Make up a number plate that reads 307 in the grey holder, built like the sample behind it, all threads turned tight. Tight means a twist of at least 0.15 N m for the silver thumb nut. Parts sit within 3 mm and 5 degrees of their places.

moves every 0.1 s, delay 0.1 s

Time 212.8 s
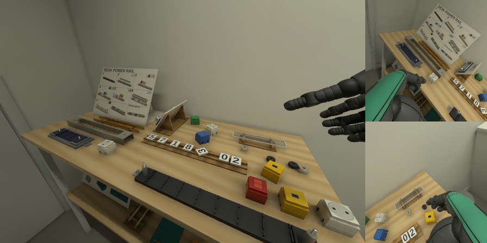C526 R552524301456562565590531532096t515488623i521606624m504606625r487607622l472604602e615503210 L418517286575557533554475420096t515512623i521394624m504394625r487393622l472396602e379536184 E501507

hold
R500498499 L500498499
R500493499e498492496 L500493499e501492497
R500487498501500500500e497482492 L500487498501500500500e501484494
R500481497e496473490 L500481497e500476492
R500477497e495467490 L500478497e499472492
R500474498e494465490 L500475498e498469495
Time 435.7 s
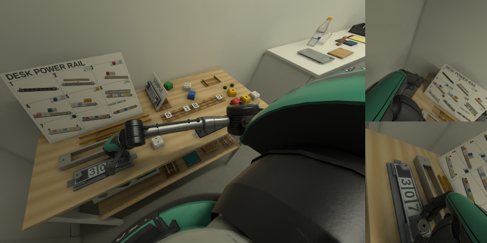C551 R442628305499600500404499529031t515524625i524570626m506570625r490540567l479539560e549584317 L380515258542557571591475466096t515512623i521394624m504394625r487393622l472396602e407523144 E466549

Rt500501500i500494500m500495500
R500498500501500502500i500494500m500495500
Ri500499500m500495500
R500500499m500495500
Rm500495500
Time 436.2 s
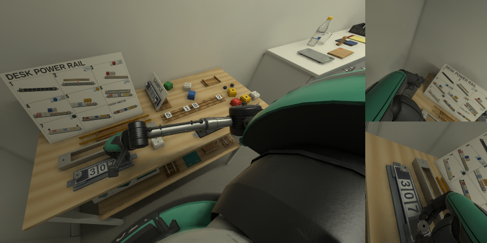C551 R442628305495600502404495529023t515525625i524564626m506563626r490540567l479539560e551584317 L380515258542557571591475466096t515512623i521394624m504394625r487393622l472396602e407523144 E466549

R501500500t501506499i500496499m500498499r500500499
Rt502518495i499491497m500493496r500500497l500501498
Rt503527491i498486496m500488494l501500497
Rr500500497l501500497
Rt501518494i498490497m499490496r500500497l501500497
R500500500500503500500r500500497
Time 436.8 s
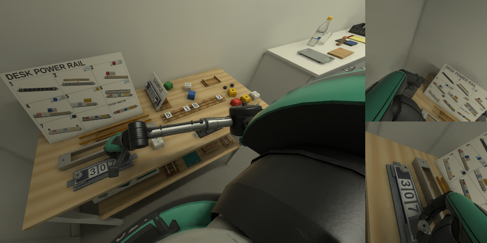C551 R442628305495600502404495529016t515530624i524562625m507561625r490540563l479539557e551584317 L380515258542557571591475466096t515512623i521394624m504394625r487393622l472396602e407523143 E466549

R500500500500506500500t502519494r500500497l500500498
R500500500500510500500m500490495r500500497l500500498
R500500500500512500500t503520493i498490496l500500498e495505496
R500500500500509500500t504523492i498488496m500488495r500501497l500501498
Rt505525490i498487495m499486493l500501498
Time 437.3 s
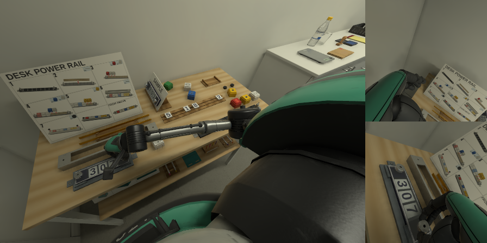C551 R442628305496600502409495542016t513530624i524561625m506561625r490540559l479540553e549586315 L380515258542557571591475466096t515512623i521394624m504394625r487393622l472396602e407523144 E466549

Rt506526490
Rr499501499l500501499
hold
R500499500500504500500
R500499500500511500500t507526490r500502499
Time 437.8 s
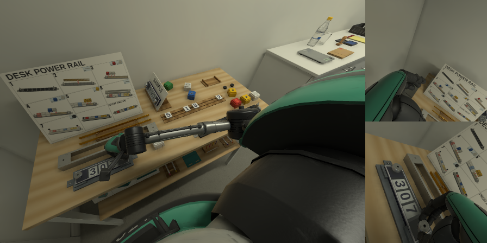C551 R442628305496600502410495544015t513531623i524561625m505561625r490541557l478541551e549586315 L380515258542557571591475466096t515512623i521394624m504394625r487393622l472396602e407523144 E466549

R500499500500516500500
R500499500500517500500
R500499500500514500500
hold
hold
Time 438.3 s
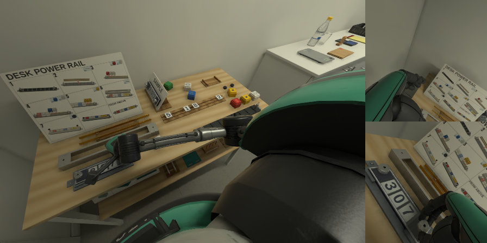C551 R443628305496600503423495563015t512531623i525561625m505561624r490543556l478541551e546590311 L380515258542557571591475466096t515512623i521394624m504394625r487393622l472396602e407523144 E466549

Rt509525491i496486495m501487495l500501500
hold
R500500500501502500500t510526490
R500500500500508500500
R499500498500513500500
R499499498500517500500
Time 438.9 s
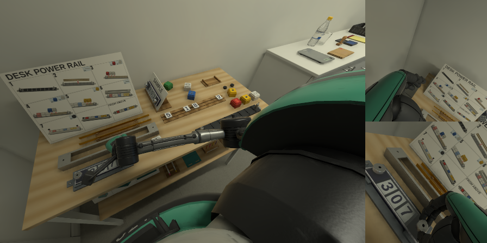C551 R442628305497600504429495570015t513530624i523562625m506559625r490543556l478542551e543592309 L380515258542557571591475466096t515512623i521394624m504394625r487393622l472396602e407523143 E466549

R499499498500517500500
R499499498500511500500e490503495
hold
R499500499500501500500t512526490i498484494m499489494
hold
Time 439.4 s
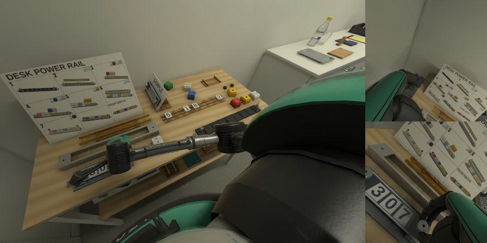C551 R442628305497600504441495580015t512531623i524561625m506559625r490543556l478542551e540593307 L380516258542557571591475466096t515512623i521394624m504394625r487393622l472396602e407523143 E466549

hold
R499499498500505500500
R498499498500510500500
R498499498500513500500t513526489m500490495
R497499498500513500500
hold
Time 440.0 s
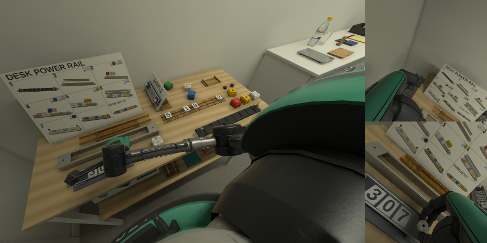C551 R442628305498600505452495587015t512531623i524561625m505559624r490543556l478542551e536595304 L380515258542557571591475466096t515512623i521394624m504394625r487393622l472396602e407523143 E466549

R498500498
R498500498500501501500
Rt513527489i496484493
Rt508526490m500488495
R498499499500504500500
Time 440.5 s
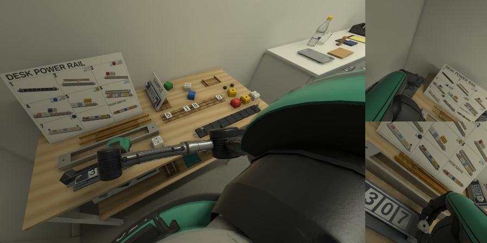C551 R442628304498600505456495590015t518530623i524561625m506561625r490543556l478542551e535596303 L380515258542557571591475466096t515512623i521394624m504394625r487393622l472396602e407523143 E466549

R498499499500510500500
R498499498500515500500
R498500498500518500500t502525490i499486495
R500500498500514500500t493514495i499491497
R501502496499507499500t492505498i500496499m500492496e492501497
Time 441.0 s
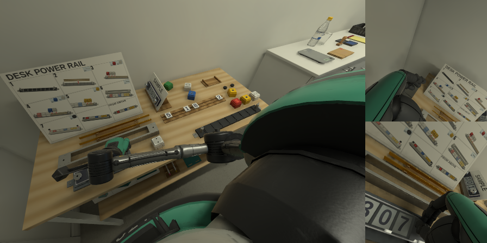C551 R441628305499600506476494597000t527549617i522553622m506557623r490543556l478542551e529597298 L380516258542557571591475466096t515512623i521394624m504394625r487393622l472396602e407523143 E466549

hold
Rt492509496i500492497m499488495
R501502497500500500500i499491497
Rt492509497m499487495
Rt492510496i499490496
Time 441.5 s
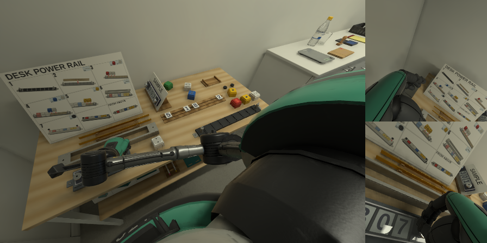C551 R441627305499600506480494598000t526548618i522554623m505557624r490543556l478542551e528597299 L380515258542557571591475466096t515512623i521394624m504394625r487393622l472396602e407523143 E466549

R500499499500500500500i499489496m500487494
Rt492511496m500486494
hold
Rt493512495i498487495m499487494
Rt496511495
